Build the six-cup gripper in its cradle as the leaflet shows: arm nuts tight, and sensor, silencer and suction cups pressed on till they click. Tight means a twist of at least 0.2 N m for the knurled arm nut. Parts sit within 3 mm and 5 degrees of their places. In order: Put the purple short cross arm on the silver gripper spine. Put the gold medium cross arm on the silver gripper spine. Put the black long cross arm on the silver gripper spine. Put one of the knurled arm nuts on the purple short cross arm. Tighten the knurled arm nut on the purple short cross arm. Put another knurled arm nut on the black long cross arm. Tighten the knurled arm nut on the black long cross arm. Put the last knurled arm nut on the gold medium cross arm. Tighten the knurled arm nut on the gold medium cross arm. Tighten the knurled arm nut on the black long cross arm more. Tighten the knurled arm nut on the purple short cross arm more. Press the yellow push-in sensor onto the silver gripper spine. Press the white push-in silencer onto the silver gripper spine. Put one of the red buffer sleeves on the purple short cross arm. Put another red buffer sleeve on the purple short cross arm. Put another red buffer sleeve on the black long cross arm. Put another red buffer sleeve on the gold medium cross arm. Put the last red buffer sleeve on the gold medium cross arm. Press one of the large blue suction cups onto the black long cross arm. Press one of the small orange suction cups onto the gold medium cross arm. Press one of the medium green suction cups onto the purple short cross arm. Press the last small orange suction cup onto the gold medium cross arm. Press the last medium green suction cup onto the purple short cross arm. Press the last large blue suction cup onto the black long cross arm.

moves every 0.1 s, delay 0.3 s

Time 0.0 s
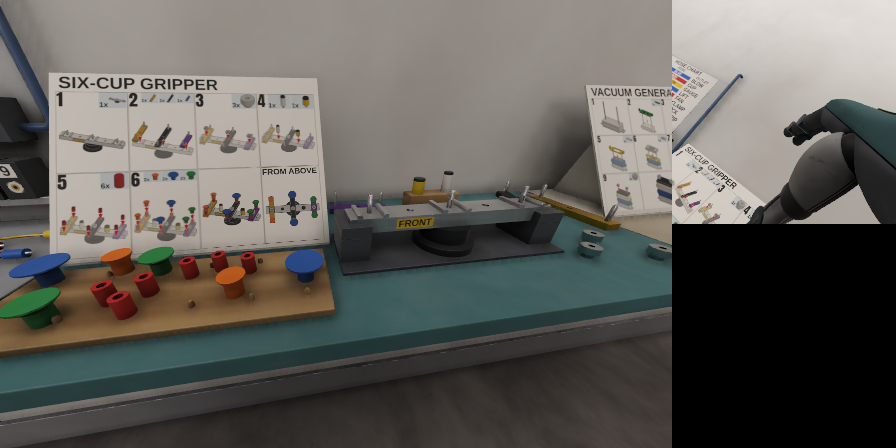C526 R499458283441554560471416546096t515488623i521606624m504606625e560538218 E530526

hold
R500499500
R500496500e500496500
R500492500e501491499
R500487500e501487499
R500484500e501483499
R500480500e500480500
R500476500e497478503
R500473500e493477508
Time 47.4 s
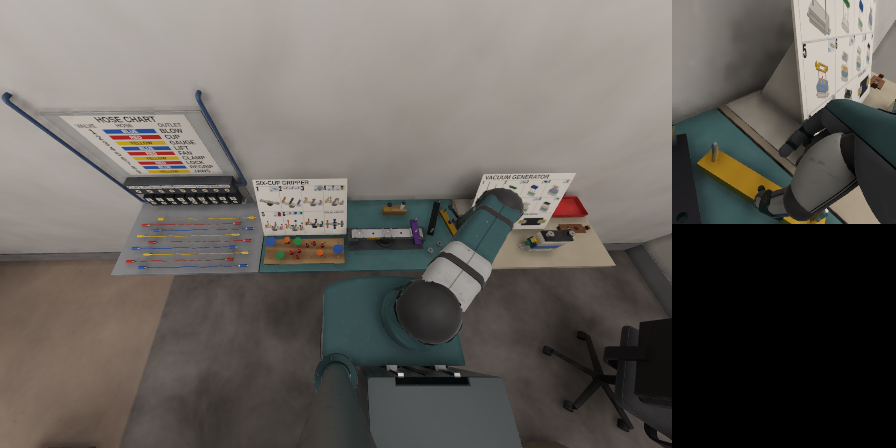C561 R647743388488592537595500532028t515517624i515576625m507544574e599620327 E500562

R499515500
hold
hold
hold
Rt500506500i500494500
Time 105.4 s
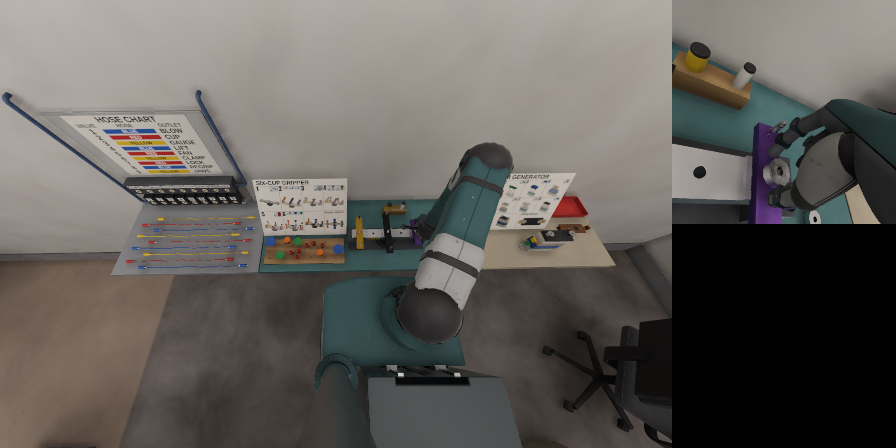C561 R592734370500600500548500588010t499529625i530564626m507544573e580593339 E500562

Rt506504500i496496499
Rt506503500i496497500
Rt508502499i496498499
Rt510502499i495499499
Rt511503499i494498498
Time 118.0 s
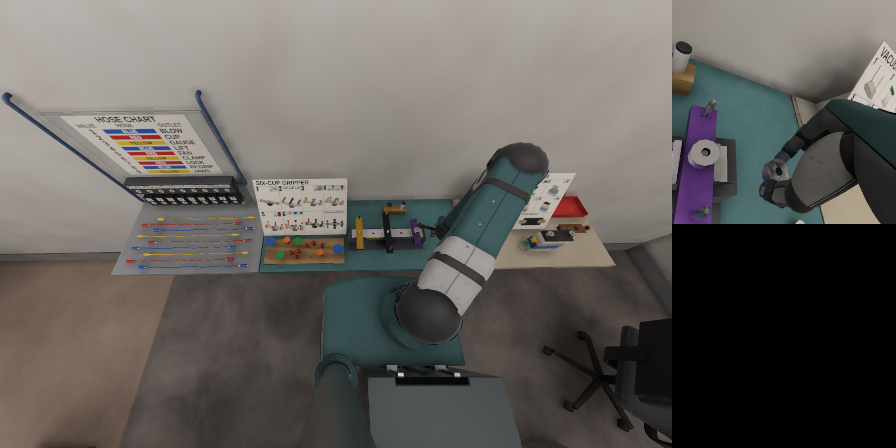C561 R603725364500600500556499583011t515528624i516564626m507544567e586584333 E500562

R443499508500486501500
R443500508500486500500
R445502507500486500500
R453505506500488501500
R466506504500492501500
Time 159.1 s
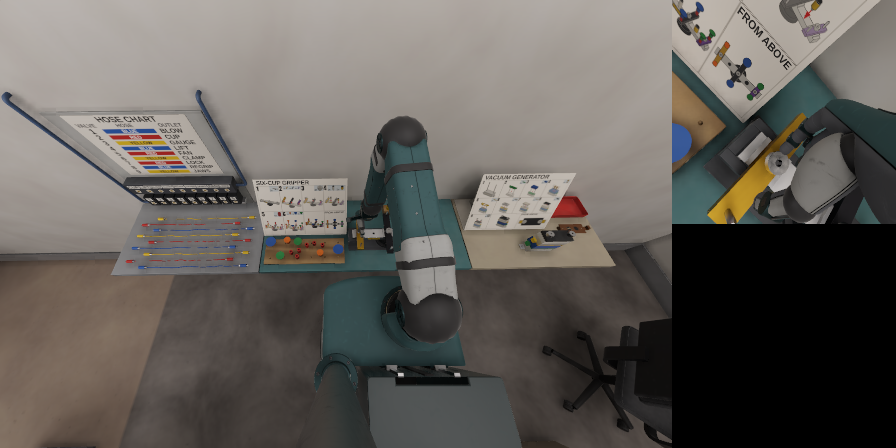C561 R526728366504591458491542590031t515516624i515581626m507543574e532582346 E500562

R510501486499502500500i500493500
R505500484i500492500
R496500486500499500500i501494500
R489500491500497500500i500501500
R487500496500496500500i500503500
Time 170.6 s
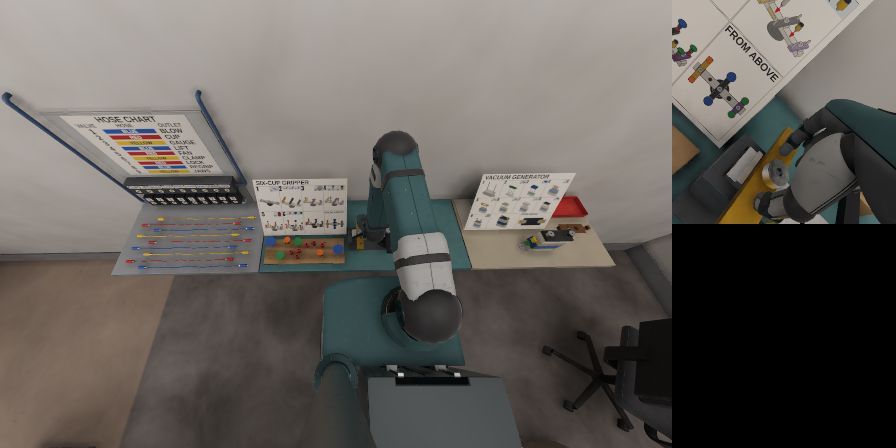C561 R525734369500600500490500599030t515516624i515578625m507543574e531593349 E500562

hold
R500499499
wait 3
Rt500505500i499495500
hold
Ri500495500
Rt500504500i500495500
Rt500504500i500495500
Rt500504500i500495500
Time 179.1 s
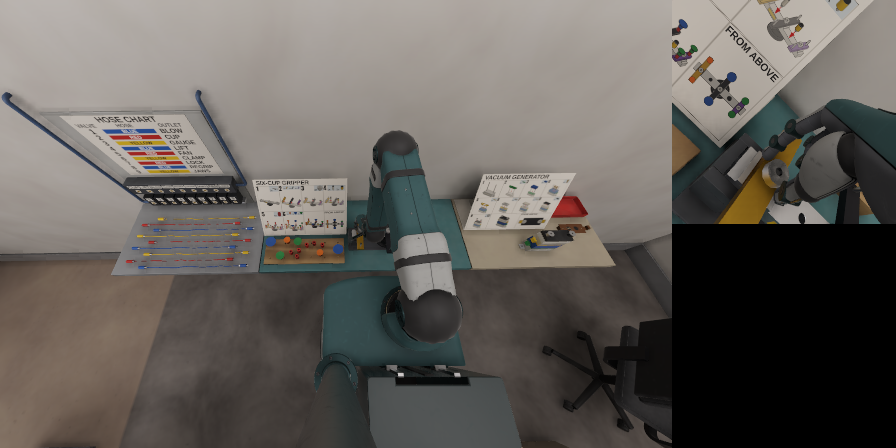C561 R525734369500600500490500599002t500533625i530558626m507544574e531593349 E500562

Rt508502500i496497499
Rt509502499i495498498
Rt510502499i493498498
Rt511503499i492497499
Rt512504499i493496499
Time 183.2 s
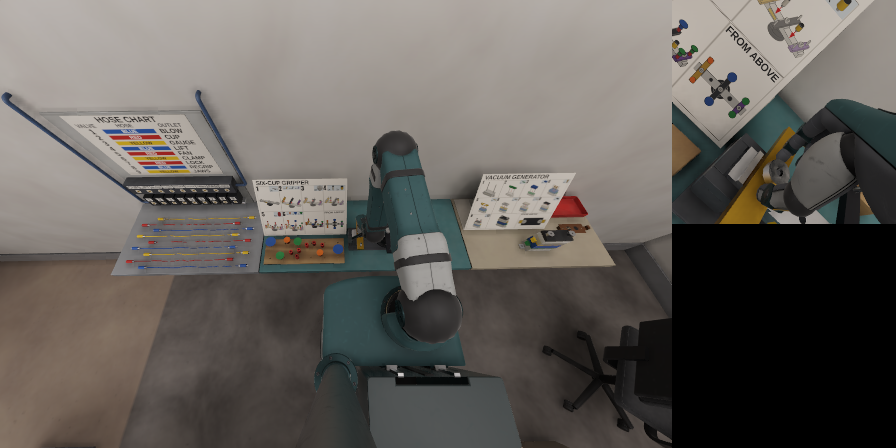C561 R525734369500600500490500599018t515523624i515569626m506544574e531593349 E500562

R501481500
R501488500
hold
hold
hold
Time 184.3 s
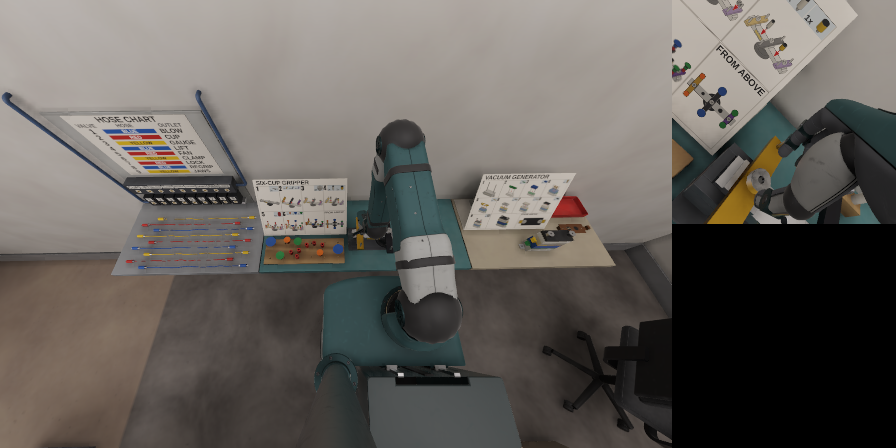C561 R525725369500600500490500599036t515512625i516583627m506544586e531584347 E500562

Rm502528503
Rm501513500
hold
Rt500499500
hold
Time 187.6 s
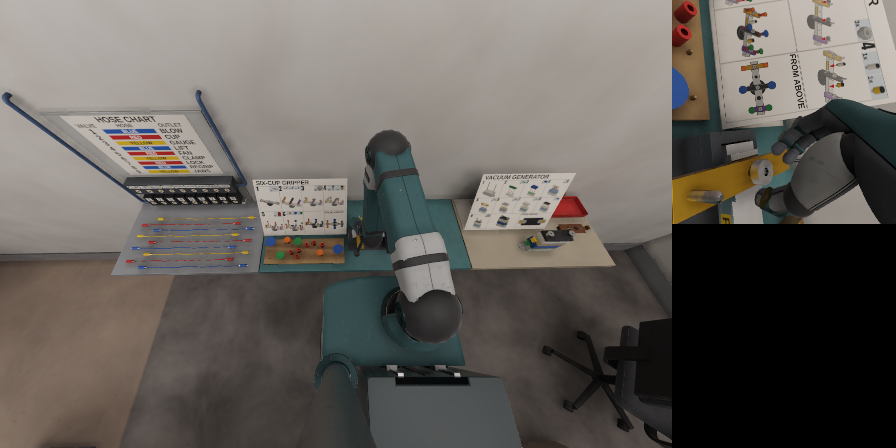C561 R525732368532591525439500579038t515519625i524572626m506573626e526596349 E500562

hold
R500499501t500506500i500493500m500494500
hold
R500499501i500493500m500494500
R500499500t500505500i500493500m500494500
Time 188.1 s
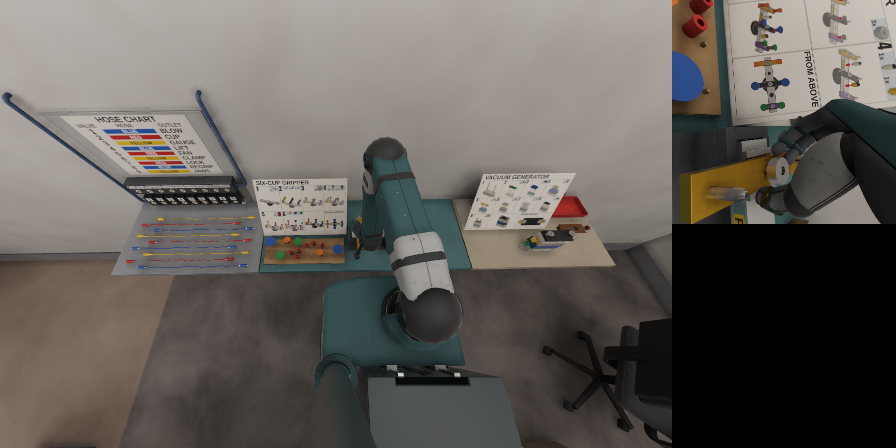C561 R525734368532591526438500579036t515521625i524572626m506572626e526598349 E500562

Rt500505500i500498500m500494500
R500500500499501501500t500505500i499499499m500499500
R501500500497505503500t500507498i499492498m500496498
R501499500496508506500t502521493i498485496m500489495
R501499501495510507500t504531487i497480493m499483492
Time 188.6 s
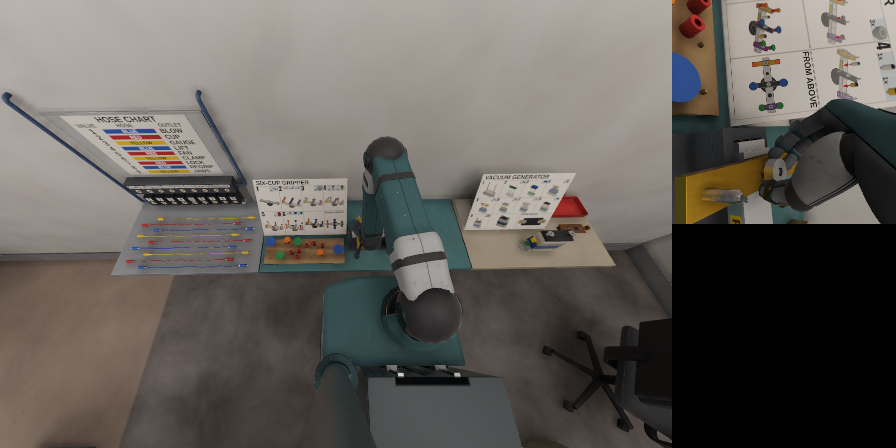C561 R525734368532591525438500579021t515528625i525565626m506564626e526597349 E500562

R501499501495510507500t505534485i496479492m499482492
R501499501496510507500t506535484m499482492
R502499500497511507500m499483492
R502499500497511507500t509535484
R502499500496511507500
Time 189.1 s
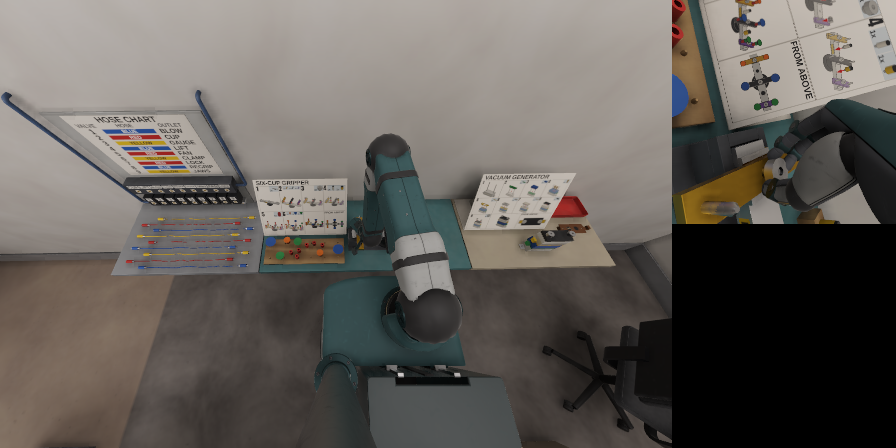C561 R525734368525596514451500587017t512530624i525562626m507563625e528595349 E500562

R502498501497510507500
R502499501498510507500
R503499501498511507500
R503499501498511507500
R503499500498511507500t509533484m499481491
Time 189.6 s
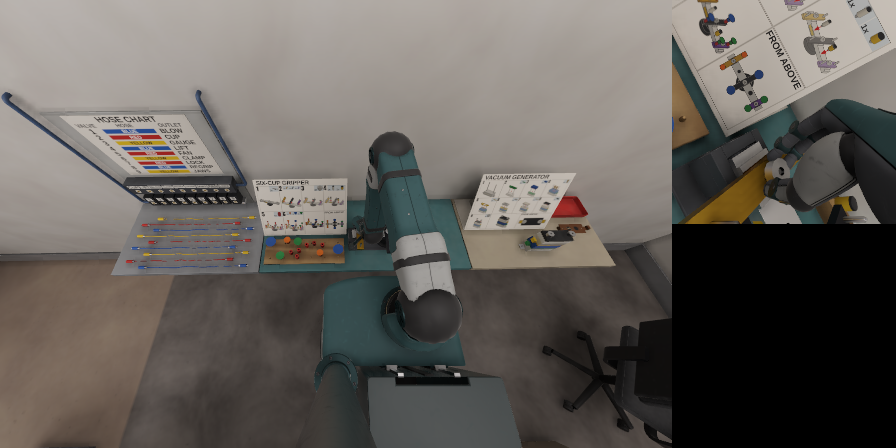C561 R525734368513599505469500595016t514531624i525560626m507564625e530593349 E500562

R503499500499511507500
R503499500499511507500
R503499500499511507500
R503499500499511507500
R504499500500511507500
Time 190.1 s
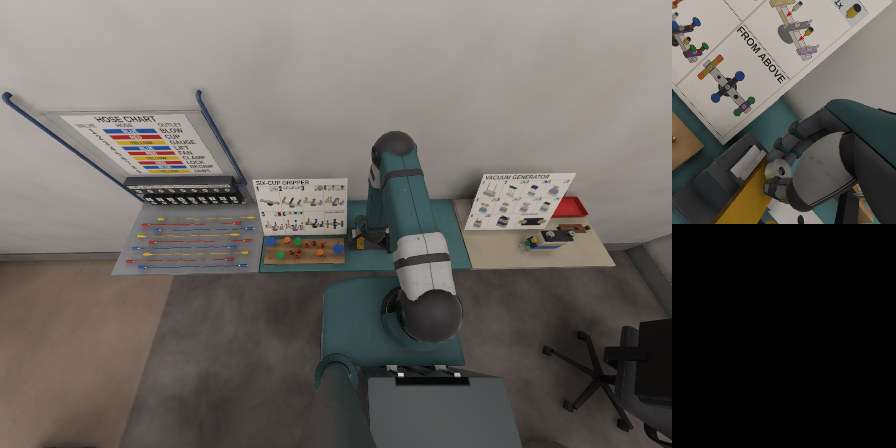C561 R525734368501600500488500599015t513532624i525559625m508565625e531593349 E500562

R504499499500511507500t512534484i496485493m497479491
R504500499500511507500
R504500499501511508500
R504500499501511508500
R504500499501511508500
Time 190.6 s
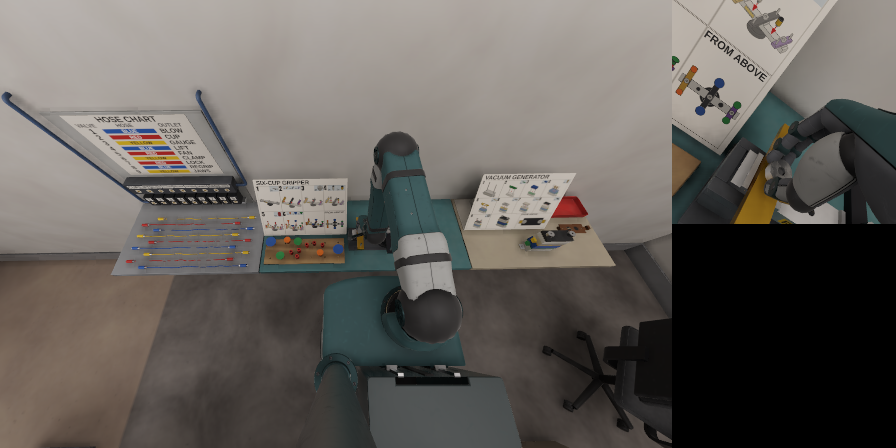C561 R525734368488599501507500600015t512532624i524559625m509565625e533594349 E500562

R504500498501511508500
R504500498502511508500t514534483m496478490
R505500498502512509500
R505500498503512509500
R505500498503511509500t514533484i497483493m503480491
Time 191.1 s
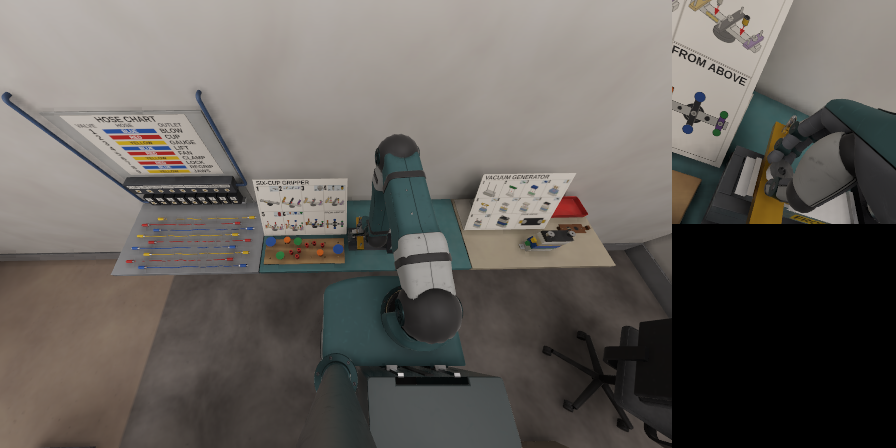C561 R525734368475596507525500597015t511532623i524559625m508566625e534597350 E500562

R504499499502507506500
hold
hold
Ri495481492m498478491
hold
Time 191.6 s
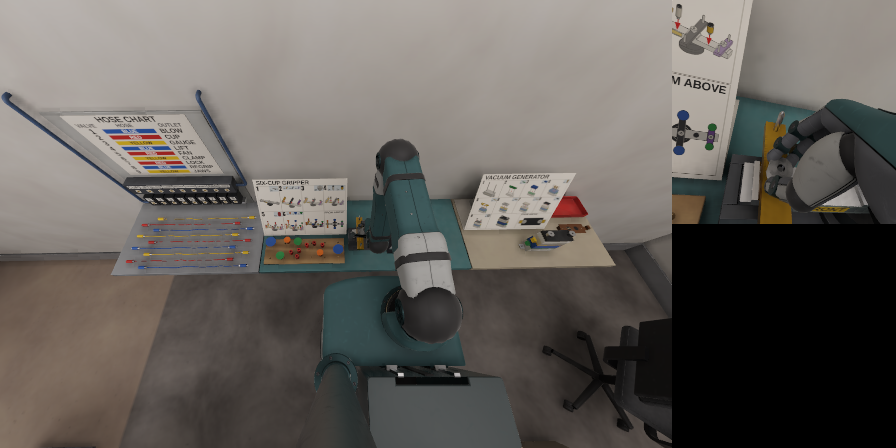C561 R525734368464592515540500592015t513533623i526561626m506566625e534600350 E500562

hold
R501499500t507517494i497491497m502489496
Rt501500500i500501500m501500500
Rt500498500i500503500m501503500
Rt501496500i500505500m501505500
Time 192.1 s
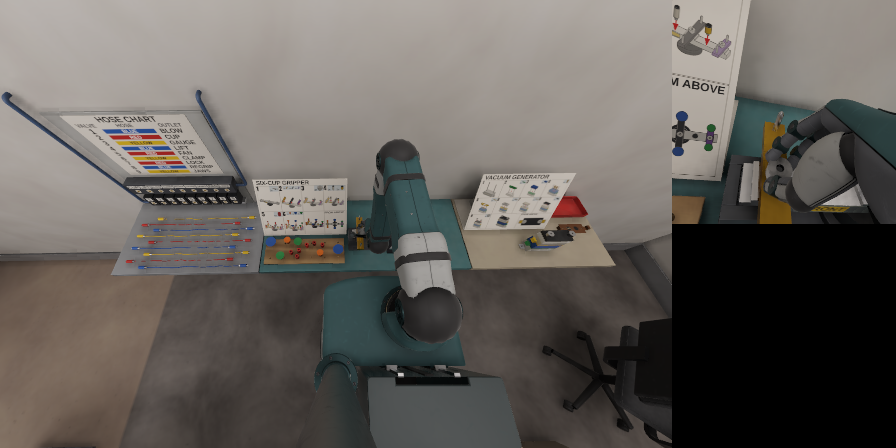C561 R525734368464592516540500592014t513533623i526560626m503564625e534600350 E500562

Rt502490500i500512499m501511500
R501500500t502489500i500513499m502510500
Rt501493501i498508500m502503500
Rt501498501i497502500m501497500
R501500500i498498500
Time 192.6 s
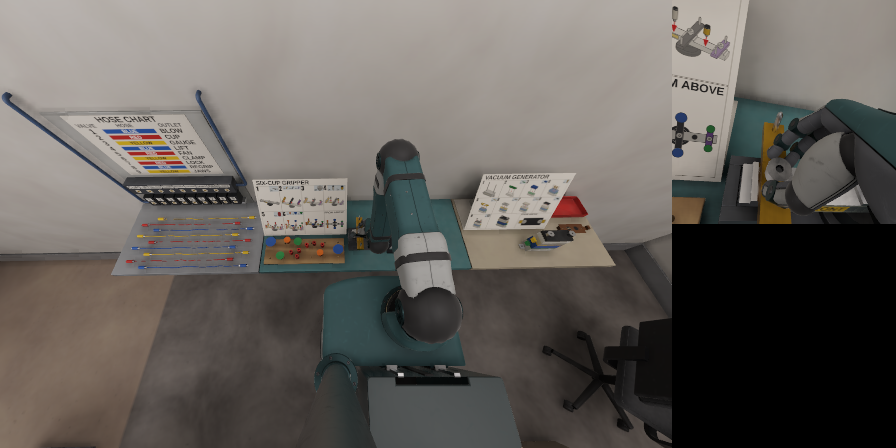C561 R525734368464592516540500592031t514525624i527569625m505573625e535600350 E500562

Ri499498500m500498500
hold
R500500500500500500500
R500494500
R501484500500499499500
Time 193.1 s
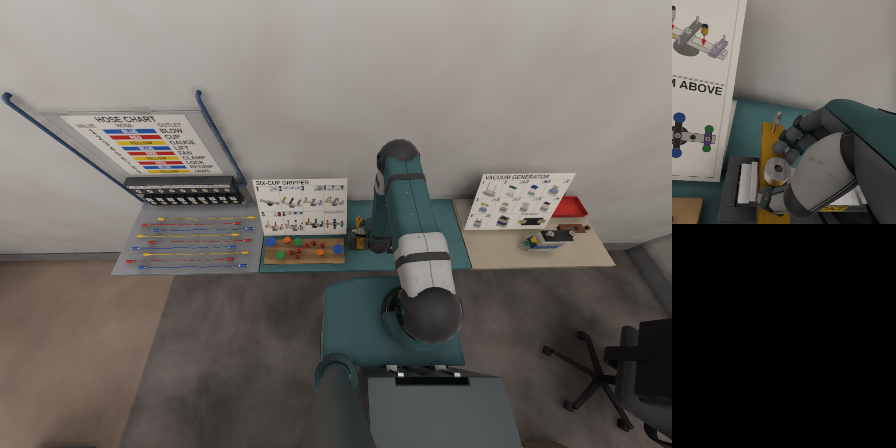C561 R526734368464592516541500591037t515521625i524573625m506573625e535600351 E500562

R504479500500496496500
R508483500500492491500
R512489501501490488500
R515494501501489487500
R516497501500489486500
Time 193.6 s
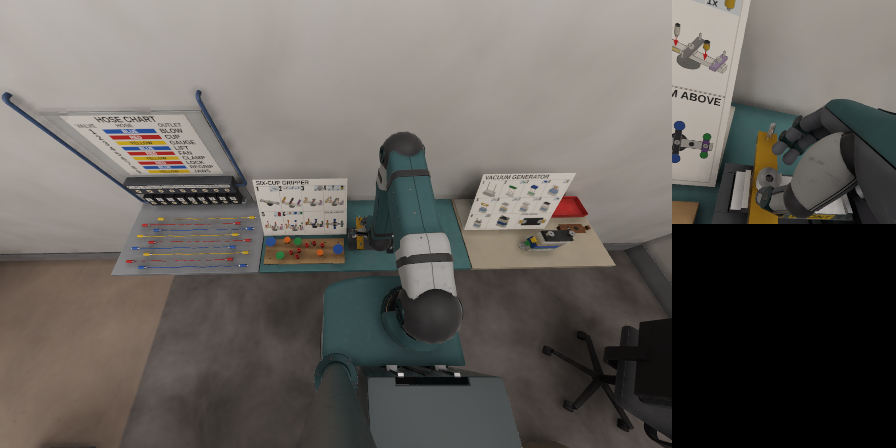C561 R528727368470594514535497594037t515521625i524573625m506573625e536592349 E500562

R517499501500489486500
R518500500500489486500
R518500500500489486500
R518500500500489486500
R518501500499489486500
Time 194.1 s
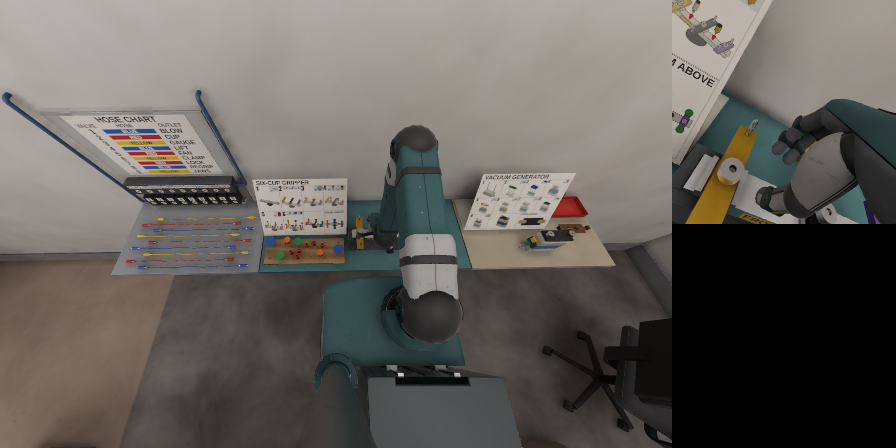C561 R537725368492599511513490599037t515521625i524573625m506573625e542589349 E500562

R518501501499489486500
R519501501499488486500
R519502500499488486500
R519502500499489486500
R518504500499489486500
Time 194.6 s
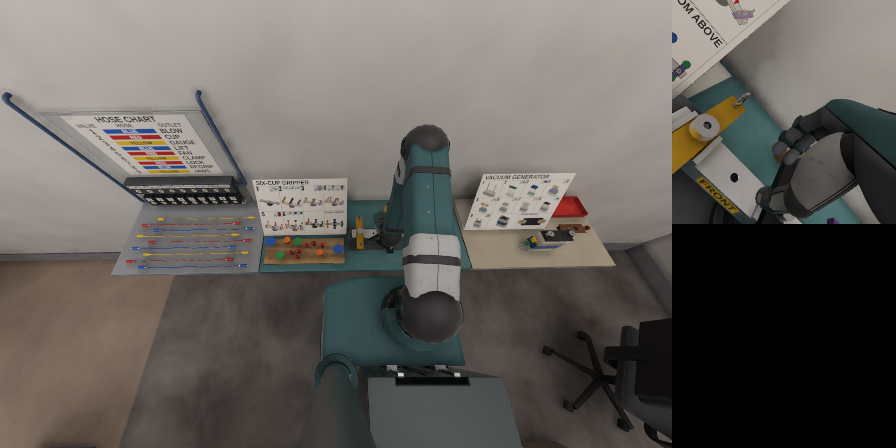C561 R548726369516598511489491599037t515521625i524573625m506573625e547588348 E500562

R517507500498489486500
R514513500498491489500
R508520500499495494500
R503519499
R501510500
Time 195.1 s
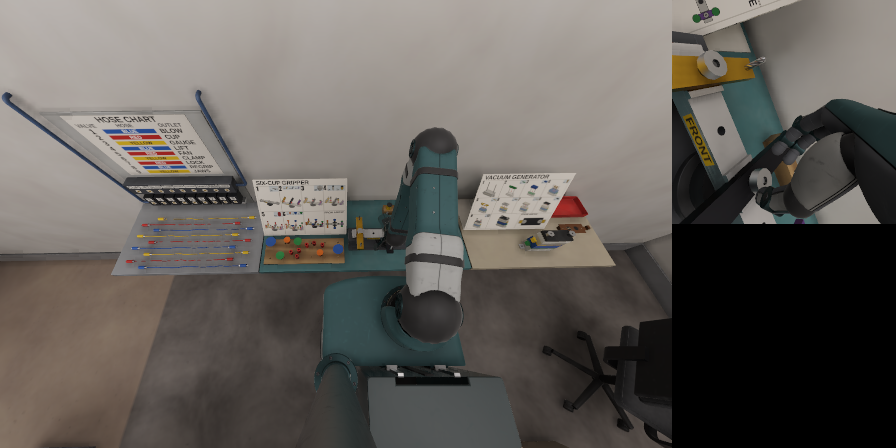C561 R557729369537592513468499595037t515521625i524573625m506573625e553592348 E500562

hold
hold
hold
Rt500505500i500495500m500495500
R501499500
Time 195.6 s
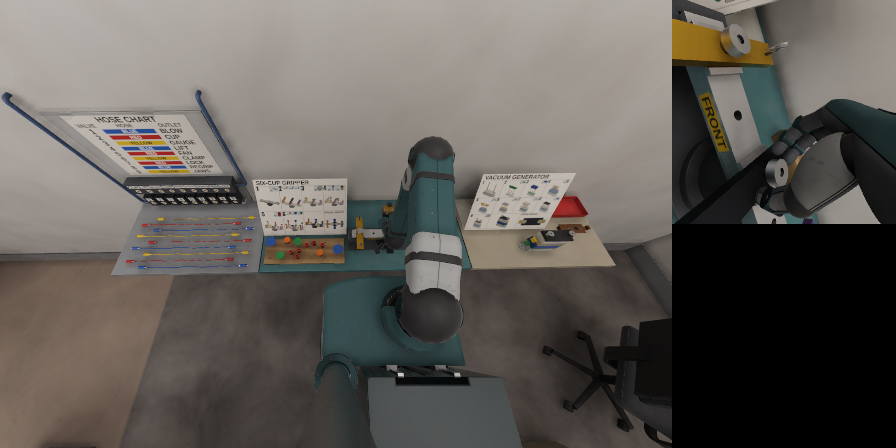C561 R558734369539591514467500594037t515521625i524573625m506573625e553597349 E500562

Rt500505500i500495500m500495500
R501500500500500500500t500505500i500495500m500495500
Rt500505500i500495500m500495500
R500500500500501501500t500505500i500495500m500495500
R500500500499504504500t500501500i500499500m500499500
R501500500498508507500t501514496i499494498m500494497
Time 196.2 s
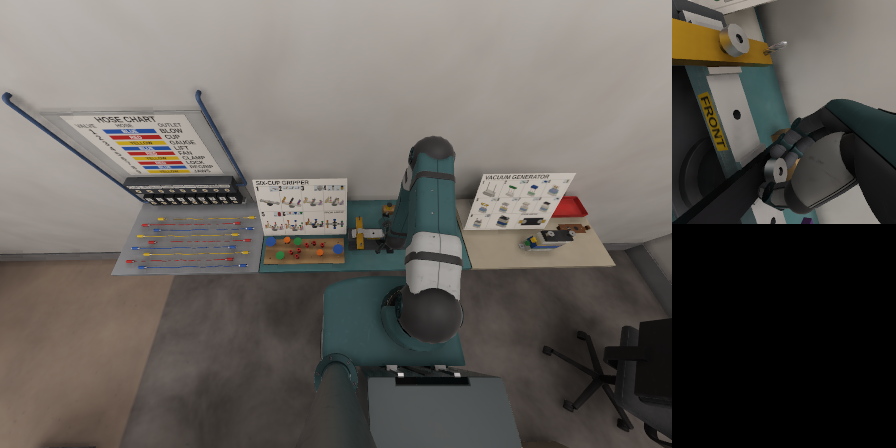C561 R559734369539591514467500594023t515527625i524566625m506566625e554597349 E500562

R502500500498510508500t503527489i498487495m500488494
R502499501498510508500t505536483i497482493m499483491
R501499501498510508500t505528489i497486495m499486494
R501499501498511508500
R502499501499511508500t507531487i498485495m499485494
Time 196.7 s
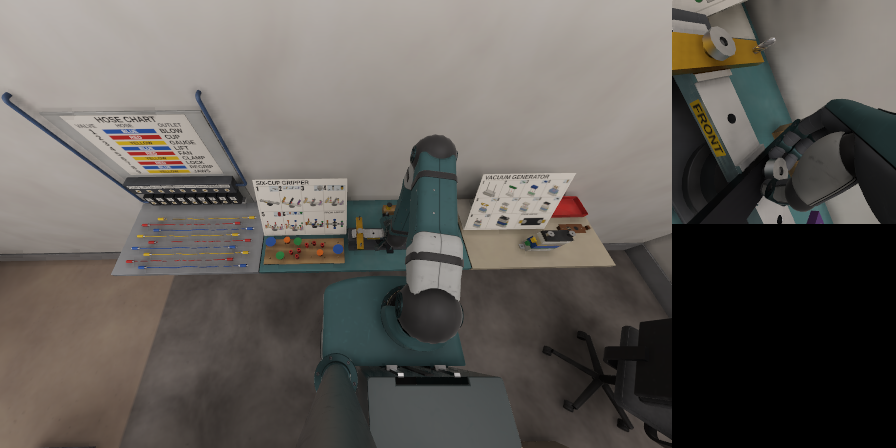C561 R559734369531595507478500598018t514531624i524563625m507564625e555595349 E500562

R502499500500511508500t508534484i498484494m499483493
R502499500500510507500
R503499500500510507500m500483492
R503499500500511507500
R503499500500511507500
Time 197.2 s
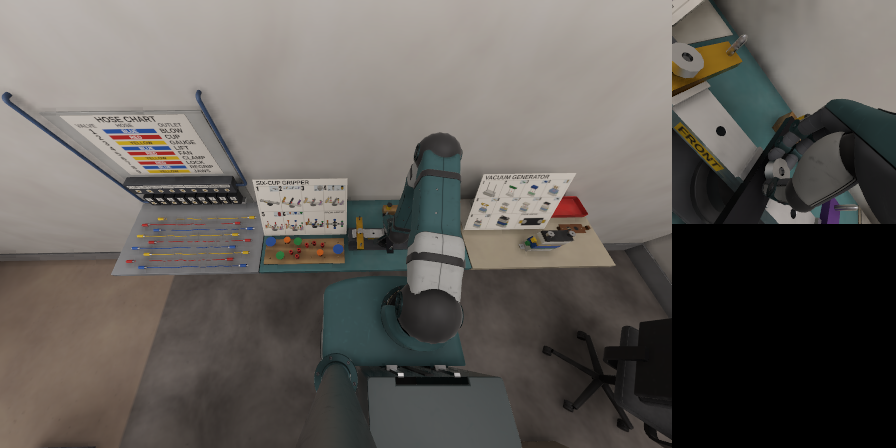C561 R559734369517599501498500600016t514531624i524561625m505564625e556594348 E500562

R503499500501511507500
R503499500501511507500
R503499500501511507500
R503499500502511507500
R503499499502511507500
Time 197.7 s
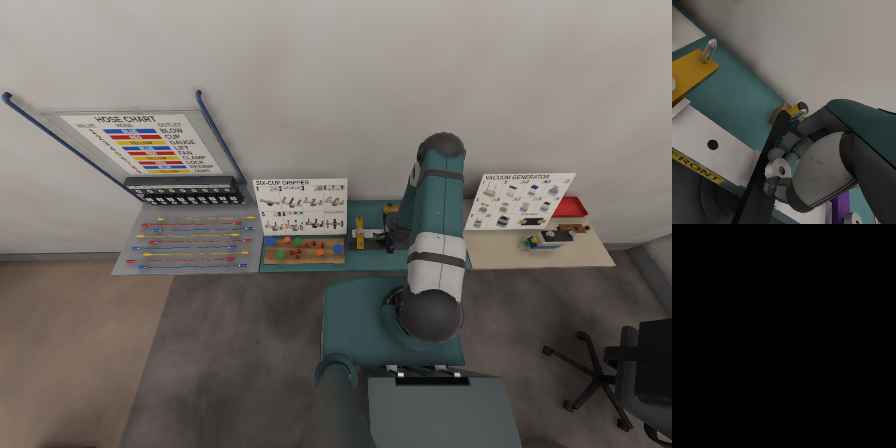C561 R559734369504600500516500599016t513532623i524561625m507565625e558593348 E500562

R503499499502511507500
R503500499502511507500t511532485m499480492
R504500499503511507500
R503500498503511507500
R503500498503511507500t513533485i497488495m497480491
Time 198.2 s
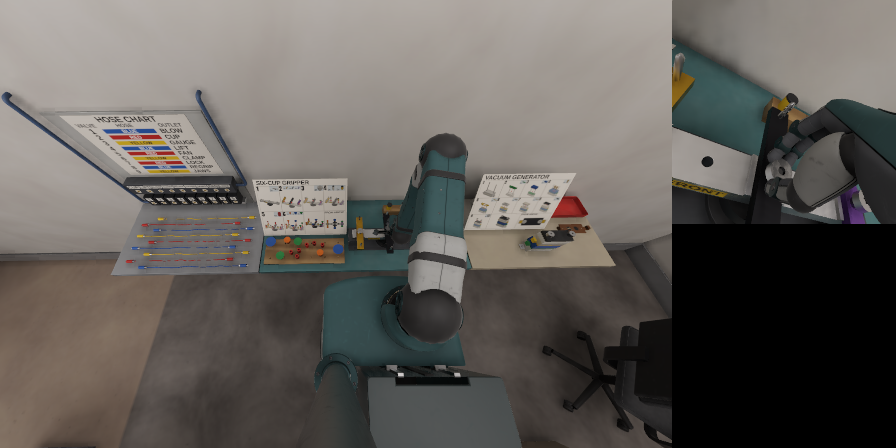C561 R559734369491600504535500594015t511532623i524560624m507566625e559594347 E500562

R503500498503511507500
R503500498504511507500
R503500498505511508500
R503500497505512508500t515533484m497478490
R503501497505512508500
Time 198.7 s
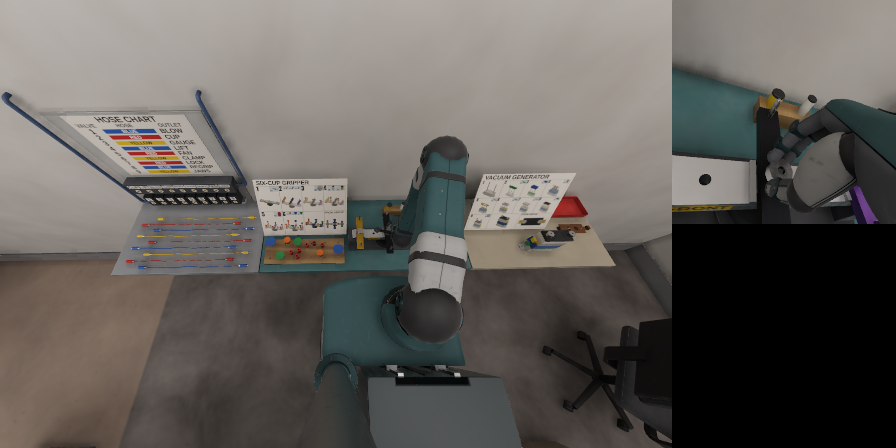C561 R559734369480597512552500586016t511532623i524560624m508566625e561596348 E500562

R503501497505511507500
R503500497504507505500
R503500498t516533484i497487494
hold
hold
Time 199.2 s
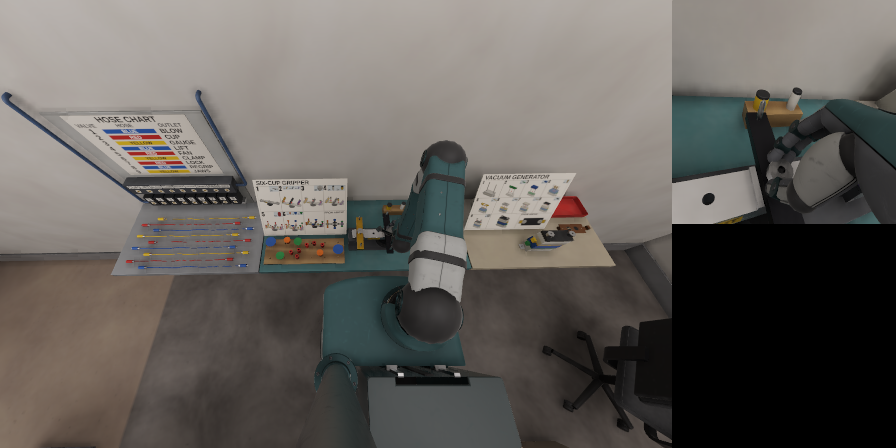C561 R559734369471592526566500575016t511532623i524560625m510567625e562600348 E500562

R500500500500500500500t517533484m495476489
hold
Rt518533484m498477490
Ri496485494m505485494
hold
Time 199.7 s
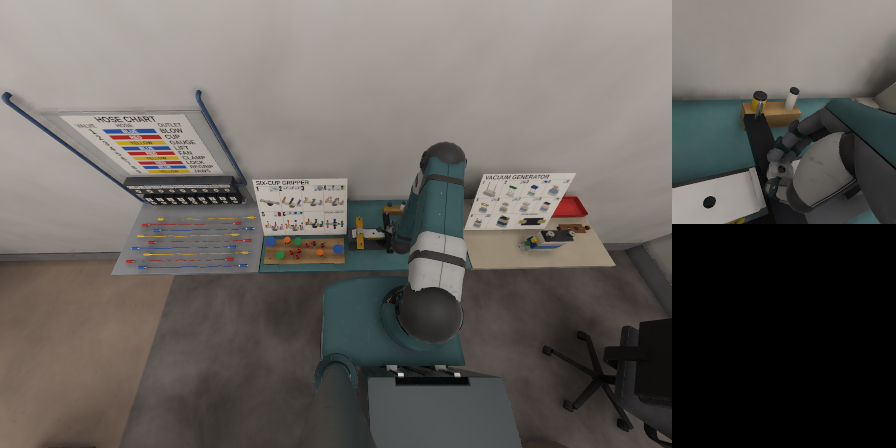C561 R558734369471592526566500575015t512533623i525560625m502565625e561600348 E500562

Rt511523491i497489496m503488496
R501499501t502507498i499496499m500496499
Rt492494501i501502500m498500500
Rt492493501i500504500m498502500
Rt491491500i500507500m498505500
